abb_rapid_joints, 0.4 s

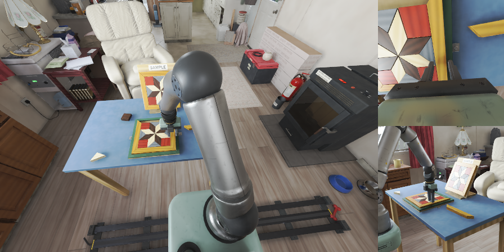R joints -28 31 -4 114 3 36 23, 464 195 49, 0 0 -100, -1 -100 0, 36. Torso joints 464. Base. Camera 8 142 689, 62 -6 -78, -10 -99 0
MoveAbsJ [-27.7,30.7,-3.7,113.6,3.1,36.0,22.7], vmax, fine, tool0;
g_MoveTo 35.6;
Set_torso [464.1];
Set_base [0.0,0.0,0.0];

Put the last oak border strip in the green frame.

MoveAbsJ [-26.9,28.4,-11.5,112.8,8.9,39.5,36.9], vmax, fine, tool0;
g_MoveTo 45.6;
Set_base [0.0,0.2,0.0];
